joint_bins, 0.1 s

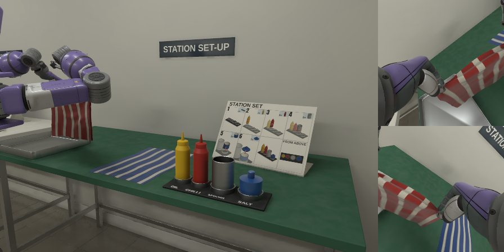R joints 126 39 -65 117 69 -106 71, 502 -105 277, 1 -1 -100, 100 -4 1, 0, tips 14 39 123, 17 54 124, 6 45 63, -10 43 56. L joints 134 43 -76 115 75 -94 67, 510 108 277, 0 0 -100, -100 4 0, 0, tips 15 -39 123, 16 -54 124, 7 -45 62, -10 -43 56. Torso joints 372. Base. Camera -380 -1129 402, 87 46 -19, 47 -88 0

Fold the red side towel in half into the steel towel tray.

151 123 102 131 141 143 147 0 128 128 128 128 128 128 128 128 128 128 128 128 128 143 131 138 132 128 125 0 128 128 128 128 128 128 128 128 128 128 128 128 129 128 128 128
